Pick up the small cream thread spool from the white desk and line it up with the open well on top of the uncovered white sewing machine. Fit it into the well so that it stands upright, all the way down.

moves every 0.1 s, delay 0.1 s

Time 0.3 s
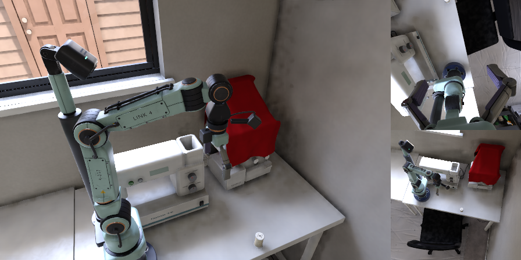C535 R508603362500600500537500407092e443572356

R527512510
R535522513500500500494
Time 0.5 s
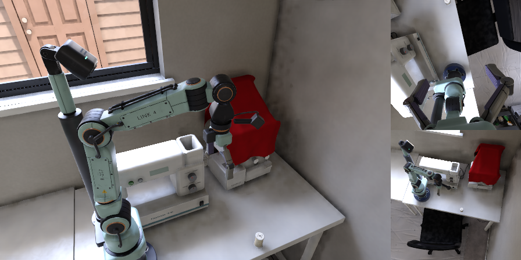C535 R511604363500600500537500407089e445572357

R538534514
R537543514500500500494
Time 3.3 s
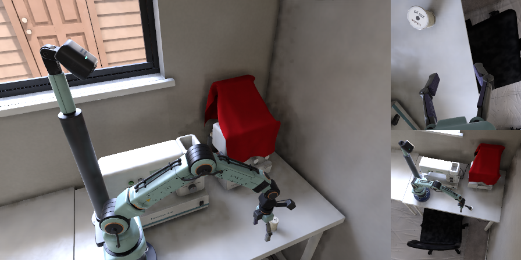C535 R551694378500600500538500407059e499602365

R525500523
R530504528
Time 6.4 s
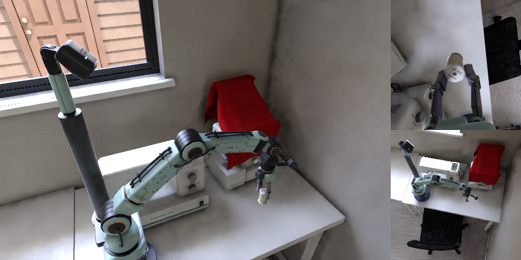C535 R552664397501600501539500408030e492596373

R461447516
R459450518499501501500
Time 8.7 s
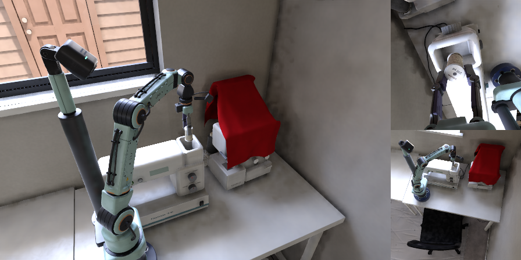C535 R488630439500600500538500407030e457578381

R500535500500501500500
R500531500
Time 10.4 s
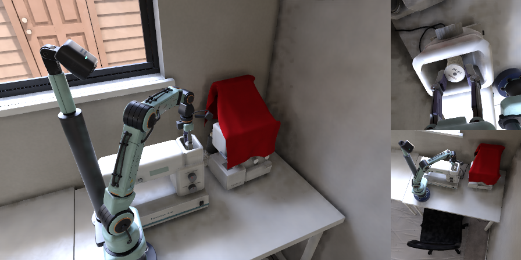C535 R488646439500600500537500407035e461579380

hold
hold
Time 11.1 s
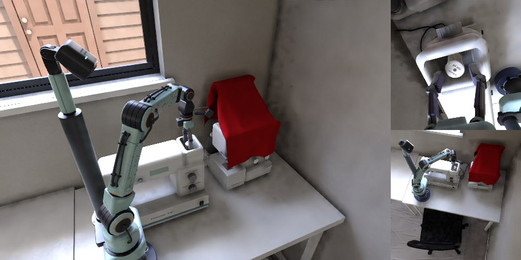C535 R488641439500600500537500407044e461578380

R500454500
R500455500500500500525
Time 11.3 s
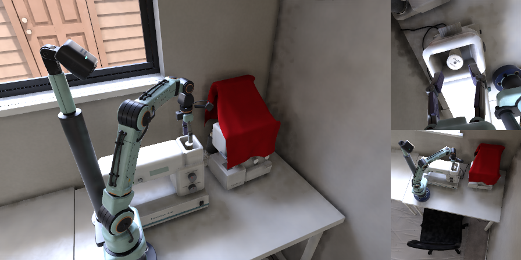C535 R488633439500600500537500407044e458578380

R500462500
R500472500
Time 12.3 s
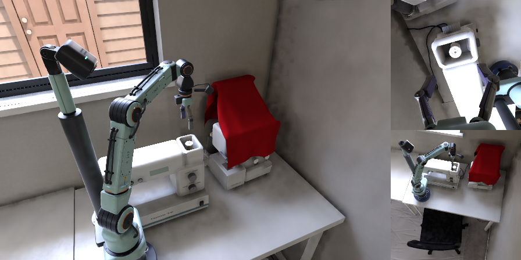C535 R488620439500600500537500407069e452578384

hold
hold
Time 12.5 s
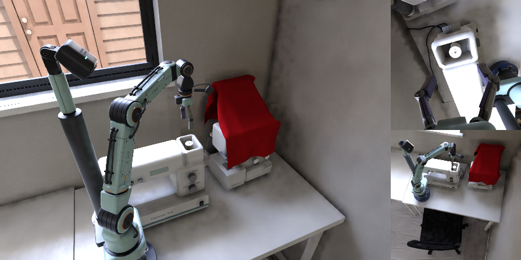C535 R488620439500600500537500407069e452578384

done
